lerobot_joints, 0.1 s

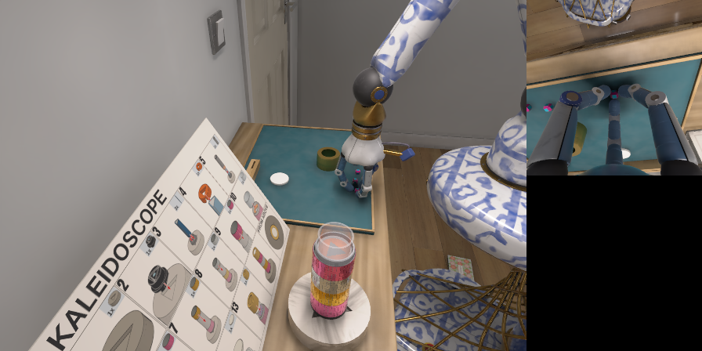R joints -22 22 12 128 -9 30 -31, 356 189 843, 0 0 -100, 31 95 0, 15, tips 0 -15 146, 13 8 146, -14 8 146. Torso joints 498. Base. Camera 158 806 1364, 49 -63 -61, -81 -58 -5
{"j1.pos": -21.7, "j2.pos": 22.4, "j3.pos": 12.1, "j4.pos": 128.5, "j5.pos": -9.0, "j6.pos": 29.9, "j7.pos": -30.9, "grip.pos": 11, "thumb_x.pos": 0.0, "thumb_y.pos": -15.2, "thumb_z.pos": 146.5, "index_x.pos": 13.4, "index_y.pos": 8.1, "index_z.pos": 146.4, "middle_x.pos": -13.5, "middle_y.pos": 8.2, "middle_z.pos": 146.3, "t1.pos": 498.4, "forward.pos": 0.0, "left.pos": 0.0, "turn_left.pos": 0.0}

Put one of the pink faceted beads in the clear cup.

{"j1.pos": -21.6, "j2.pos": 22.4, "j3.pos": 12.2, "j4.pos": 128.5, "j5.pos": -9.0, "j6.pos": 29.7, "j7.pos": -30.9, "grip.pos": 0, "thumb_x.pos": 0.0, "thumb_y.pos": -9.5, "thumb_z.pos": 146.4, "index_x.pos": 8.8, "index_y.pos": 5.3, "index_z.pos": 146.4, "middle_x.pos": -9.0, "middle_y.pos": 5.4, "middle_z.pos": 146.4, "t1.pos": 498.4, "forward.pos": 0.0, "left.pos": 0.1, "turn_left.pos": 0.0}
